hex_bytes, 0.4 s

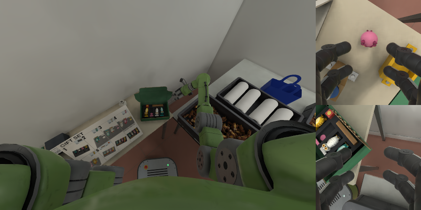R 150 690 528, -55 82 17, 57 21 79, 42, tips 18 -29 147, 18 29 147, -18 29 147, -18 -29 147. L -560 771 -38, 17 98 -7, -38 0 -92, 46, tips 18 31 147, 18 -31 147, -18 -31 147, -18 31 146. Base. Head -5 58. Camera 1656, 0 85 53, 100 0 0

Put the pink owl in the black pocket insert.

800800800800800800AA38008008008008008008008008008008008007D97FF92C7FD7FD80AA1D800800800800800800800800800800800800800800800800800
